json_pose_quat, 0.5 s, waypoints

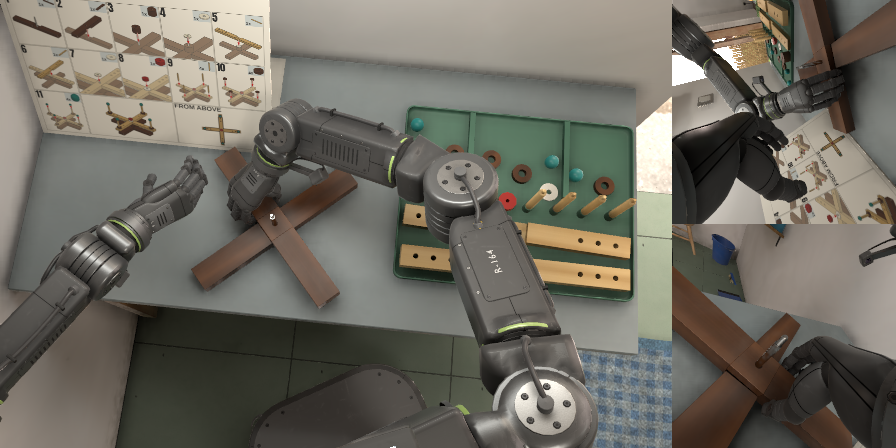R 520 -41 30, -7 -3 -100, -26 96 -1, 38, tips 13 11 105, 17 62 105, 3 61 105, -11 61 102, -23 60 92. L 578 64 174, 83 -21 -51, 26 97 2, 49, tips 13 -8 104, 18 -70 106, 3 -70 105, -10 -71 102, -23 -73 91. Base. Camera 186 -37 1130, 23 -10 -97, -40 -92 0
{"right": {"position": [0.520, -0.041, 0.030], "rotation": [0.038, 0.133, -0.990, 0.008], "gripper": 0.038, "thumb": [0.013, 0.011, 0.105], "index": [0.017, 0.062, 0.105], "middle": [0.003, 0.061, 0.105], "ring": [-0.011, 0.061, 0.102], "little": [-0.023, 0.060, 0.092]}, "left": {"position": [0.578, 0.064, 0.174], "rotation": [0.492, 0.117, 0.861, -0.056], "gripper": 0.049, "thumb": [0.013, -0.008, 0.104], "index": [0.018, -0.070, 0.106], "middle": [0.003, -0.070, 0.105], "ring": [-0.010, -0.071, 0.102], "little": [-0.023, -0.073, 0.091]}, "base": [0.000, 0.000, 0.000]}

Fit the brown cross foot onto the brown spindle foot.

{"right": {"position": [0.520, -0.041, 0.034], "rotation": [0.013, 0.133, -0.991, 0.009], "gripper": 0.023, "thumb": [0.015, 0.048, 0.093], "index": [0.018, 0.043, 0.100], "middle": [0.003, 0.050, 0.102], "ring": [-0.011, 0.057, 0.101], "little": [-0.024, 0.058, 0.092]}, "left": {"index": [0.018, -0.071, 0.106]}}
